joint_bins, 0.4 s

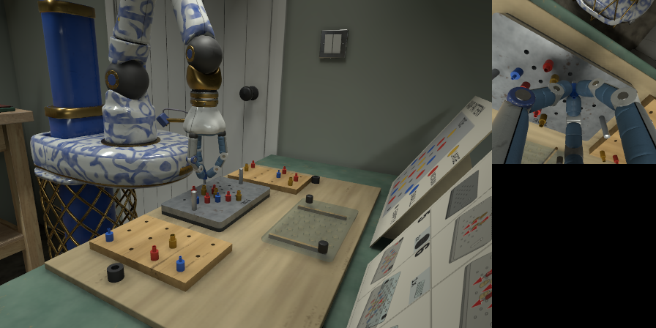R joints -3 13 -16 136 7 32 -108, 359 -64 78, -1 1 -100, 1 100 1, 7, tips 0 -11 146, 10 6 146, -10 5 146. Torso joints 507. Base. Camera 764 -625 301, -45 85 -28, 88 48 3

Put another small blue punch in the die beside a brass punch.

132 134 129 129 132 121 122 0 128 128 128 128 128 128 128 128 128 128 128 128 128
